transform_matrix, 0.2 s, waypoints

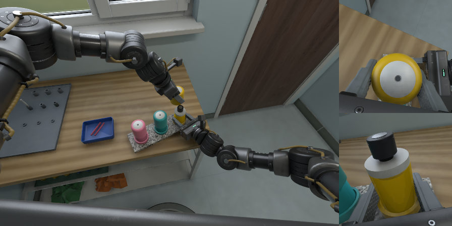R 566 -15 48, 76 62 -21, 63 -77 0, 50. L 587 -1 177, 23 -46 -86, -89 -45 0, 58. Base. Camera 122 5 691, 58 4 -81, 6 -100 0
right matrix: 0.166 0.633 0.756 0.566 0.136 -0.774 0.618 -0.015 0.977 0.001 -0.215 0.048; gripper: 0.050
left matrix: 0.383 -0.894 0.232 0.587 -0.766 -0.447 -0.462 -0.001 0.517 0.000 -0.856 0.177; gripper: 0.058
base: 0.000 0.000 0.000

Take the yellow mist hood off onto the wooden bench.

right matrix: 0.167 0.629 0.759 0.567 0.135 -0.777 0.614 -0.015 0.977 0.000 -0.215 0.048; gripper: 0.065
left matrix: 0.400 -0.885 0.241 0.619 -0.757 -0.466 -0.457 0.026 0.517 0.000 -0.856 0.150; gripper: 0.048
